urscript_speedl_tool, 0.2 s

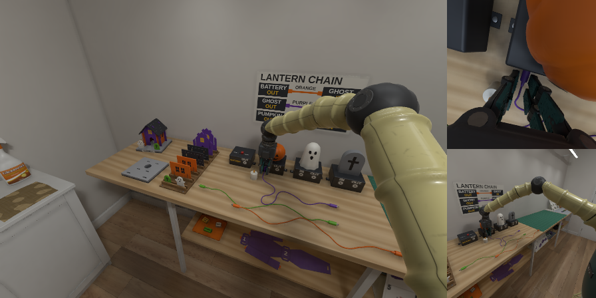R 218 567 788, 0 100 0, 93 0 -37, 21. Base. Camera 613, 0 49 87, 100 0 0

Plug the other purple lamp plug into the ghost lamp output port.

speedl(in_tool([-0.071, 0.014, -0.120, 0.00, 0.00, 0.11]), a=5)
rq_move(208)
set_base([0.000, 0.000, 0.00])
